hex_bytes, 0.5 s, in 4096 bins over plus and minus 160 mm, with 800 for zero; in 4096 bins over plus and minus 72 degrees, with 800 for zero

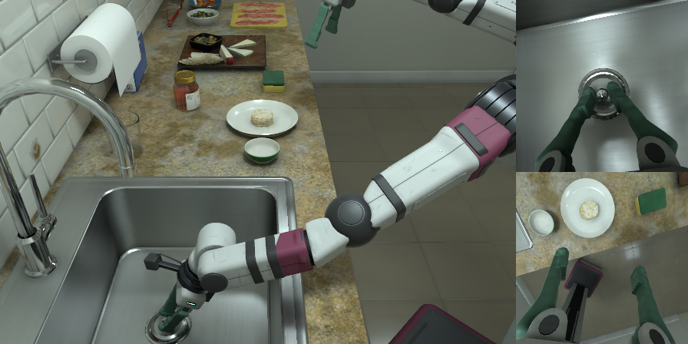R 150 371 1068, -21 97 13, 51 0 86, 100. L -178 755 562, -49 87 -6, -13 0 99, 19. Camera 1522, 0 58 81, 100 0 0

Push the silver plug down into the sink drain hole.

8007FF8008008008000008007FF800800800800A91
